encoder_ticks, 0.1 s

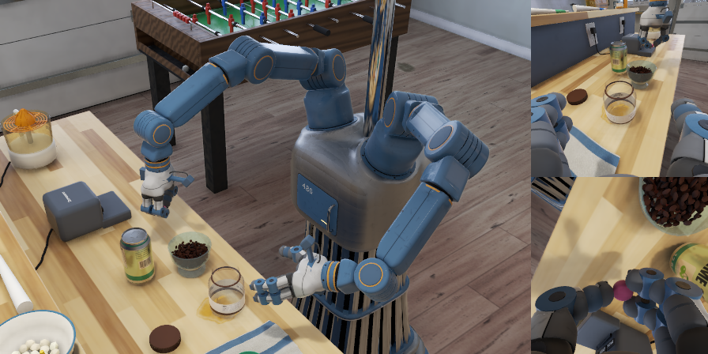R joints -24 68 -32 52 11 67 -28, 629 -60 117, 1 1 -100, 83 55 2, 10, tips 0 -17 107, 16 15 110, -16 15 110. L joints 56 53 31 78 39 62 -34, 561 322 150, 48 -84 -26, -86 -50 0, 110, tips 0 67 116, 15 -65 117, -15 -66 117. Torso joints 267. Camera 1118 1080 1012, -48 -68 -55, -82 58 0
1770,2821,1684,2636,2174,2813,1734,10,0,-17,107,16,15,110,-16,15,110,2690,2647,2398,2933,2496,2754,1656,110,0,67,116,15,-65,117,-15,-66,117,267

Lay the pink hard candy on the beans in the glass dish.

1732,2838,1679,2587,2181,2852,1827,0,0,-14,107,13,12,108,-15,13,108,2689,2648,2397,2932,2495,2754,1656,109,0,67,116,15,-65,118,-15,-67,117,267
